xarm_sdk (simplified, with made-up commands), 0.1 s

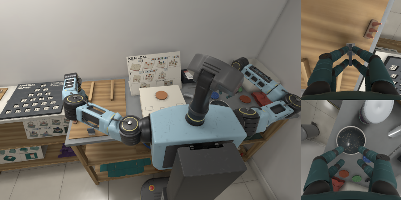R 421 -374 191, 0 0 -100, 84 54 0, 32, tips 19 -24 131, 19 24 131, -19 24 131, -19 -24 131. L 497 567 91, 0 0 -100, -21 98 0, 3, tips 19 8 131, 19 -11 131, -19 -10 131, -19 9 131. Base. Camera -298 210 918, 69 -9 -72, -11 -99 2
right.set_servo_cartesian([421.4, -374.3, 191.3, -179.9, -0.1, 122.9])
right.set_gripper_position(244)
right.move_thumb(18.7, -24.1, 131.1)
right.move_index(18.6, 24.1, 131.1)
right.move_middle(-18.6, 24.0, 131.2)
right.move_ring(-18.6, -24.4, 130.8)
left.set_servo_cartesian([497.0, 566.8, 91.2, -180.0, -0.2, -168.0])
left.set_gripper_position(22)
left.move_thumb(18.9, 8.5, 130.6)
left.move_index(18.6, -10.6, 130.9)
left.move_middle(-18.6, -10.0, 131.2)
left.move_ring(-18.6, 9.2, 131.0)
base.move(0.0, 0.0, 0.0)

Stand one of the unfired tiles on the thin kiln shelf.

right.set_servo_cartesian([421.4, -374.5, 191.2, -179.9, -0.1, 122.9])
right.set_gripper_position(243)
right.move_thumb(18.7, -24.6, 130.8)
right.move_index(18.6, 24.3, 131.2)
right.move_ring(-18.6, -25.1, 131.3)
left.set_servo_cartesian([496.2, 558.0, 98.8, -180.0, -0.2, -169.0])
left.set_gripper_position(0)
left.move_thumb(18.9, 0.7, 127.1)
left.move_index(18.6, 2.1, 125.1)
left.move_middle(-18.6, 3.0, 125.2)
left.move_ring(-18.6, -3.0, 125.2)
base.move(-0.1, -0.1, 0.0)
